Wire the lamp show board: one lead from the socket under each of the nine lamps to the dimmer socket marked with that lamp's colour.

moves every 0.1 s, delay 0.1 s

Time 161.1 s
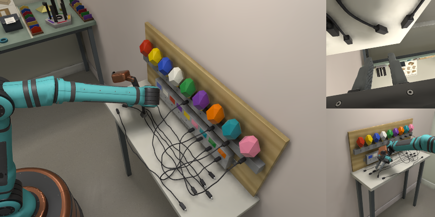C546 R449717480444559559428500431028

R497506497
hold
hold
hold
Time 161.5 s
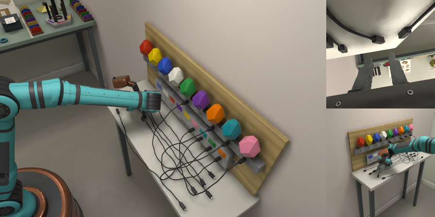C546 R448721479440556557431500428028

R498504501500500500503
R496511502
R494519504500499500500
R493522504
R494520503
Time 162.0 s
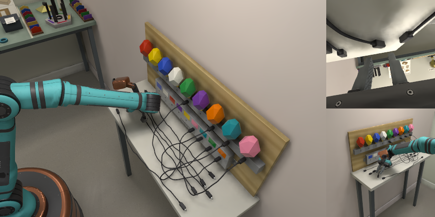C546 R447724479440556557431500428028

R496513501500499500500
R498506500
hold
hold
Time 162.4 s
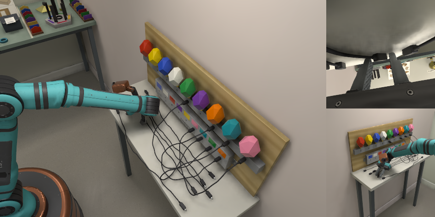C546 R446730480439556556432499427031

R500499499500500499469
hold
hold
hold
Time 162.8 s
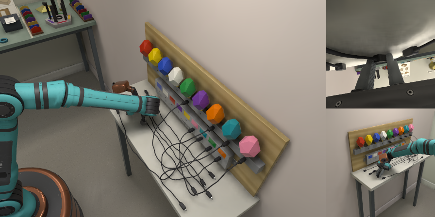C546 R446730480439556556432500427012

R499498499
R500493499
R500486498
R501472498
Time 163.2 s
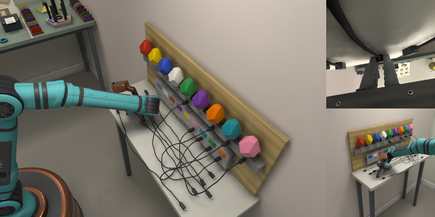C546 R446730480439556556432500427011

R501460498499501499500
R501450503498503498500
R499447510497505497500
R494455524497509497500
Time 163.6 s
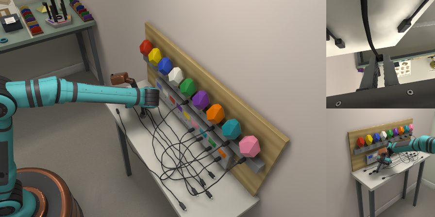C546 R447716481441558556431500428011

R489465538498513498500
R482474549499515498500
R478477555500516499500
R474477557500516499500
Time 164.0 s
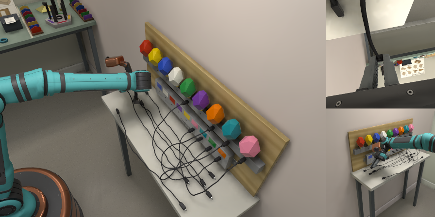C546 R442704494451562562421499439011

R473476556500515499500
R472475556501514499500
R472475556501514500500
R472475556502514500500
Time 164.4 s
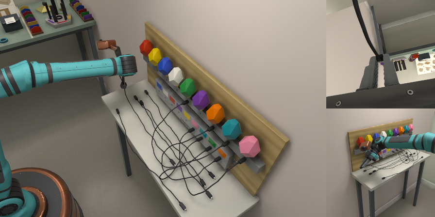C546 R433696514463563569411499454011

R472476556502514500500
R472477556504514500500
R473479555505514501500
R479482546505514500500
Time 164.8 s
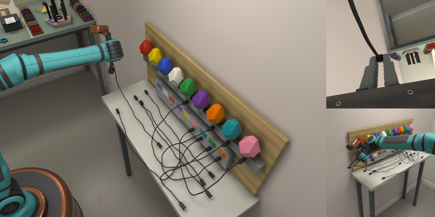C546 R423688534475561575405500469011

R489485532504515498500
R507488505502516495500
R524491480500517492500
R537493460499518490500
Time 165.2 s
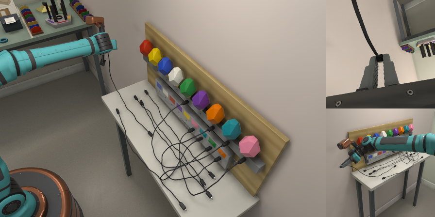C546 R421684543491559580401503486011

R543494450497519488500
R544495445496520488500
R544494442496521488500
R543494441497521488500
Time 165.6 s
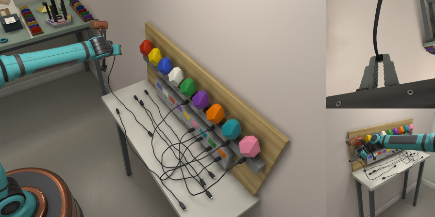C546 R436682526516560578402516508011

R542494440497521488500
R541493439497520487500
R541493438497520487500
R541492438496520487500
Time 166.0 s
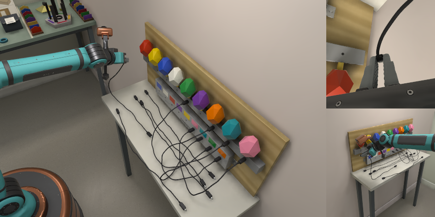C546 R451680506543558569410530531011

R542493438496520488500
R542492440495520488500
R543492440495519488500
R544492442495518489500
